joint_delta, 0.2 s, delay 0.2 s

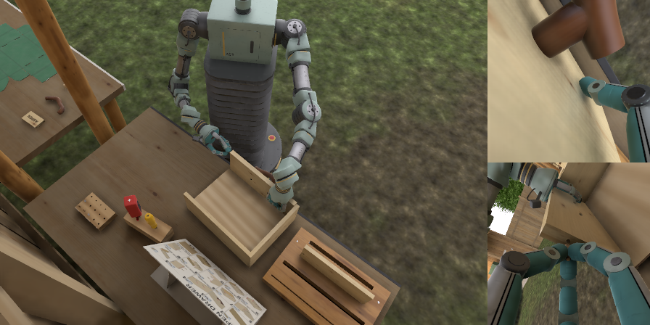R joints 2 17 -21 117 74 -42 149, 463 -7 878, 60 79 -9, -5 -7 -100, 1, tips 0 -9 146, 7 3 146, -7 4 146. L joints 72 18 -67 39 99 -106 15, 656 239 821, 1 0 -100, -80 60 0, 10, tips 0 20 146, 5 -9 140, -5 -8 140. Torso joints 352. Base. Camera 1274 146 2141, -52 -5 -86, -13 99 2

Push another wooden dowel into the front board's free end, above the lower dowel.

R506502500494505501499499t499510495i491493494m509494494 L488495498490488522485533t500455464i468525460m533525459 B500500500
